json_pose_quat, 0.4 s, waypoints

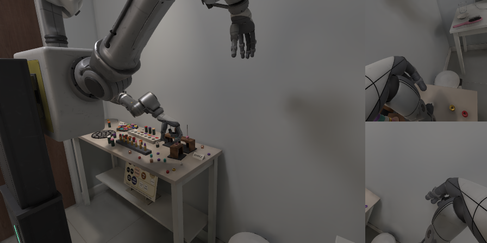R 499 -455 1337, 0 0 -100, 100 0 0, 104, tips 9 -10 133, 25 112 135, 7 113 135, -11 113 131. L 429 -158 939, -14 -10 -98, -61 80 0, 16, tips 16 -28 122, 17 -73 124, 7 -47 80, -11 -43 71. Base. Camera -230 -766 1298, 75 60 -27, 62 -78 -2
{"right": {"position": [0.499, -0.455, 1.337], "rotation": [0.002, -0.707, -0.707, 0.000], "gripper": 0.104, "thumb": [0.009, -0.010, 0.133], "index": [0.025, 0.112, 0.135], "middle": [0.007, 0.113, 0.135], "ring": [-0.011, 0.113, 0.131]}, "left": {"position": [0.429, -0.158, 0.939], "rotation": [0.082, 0.319, -0.944, 0.027], "gripper": 0.016, "thumb": [0.016, -0.028, 0.122], "index": [0.017, -0.073, 0.124], "middle": [0.007, -0.047, 0.080], "ring": [-0.011, -0.043, 0.071]}, "base": [0.000, 0.000, 0.000]}

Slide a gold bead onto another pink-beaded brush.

{"right": {"position": [0.500, -0.455, 1.337], "rotation": [0.001, -0.707, -0.707, 0.000]}, "left": {"position": [0.407, -0.178, 0.835], "rotation": [0.086, 0.256, -0.963, 0.024], "middle": [0.007, -0.047, 0.079]}}
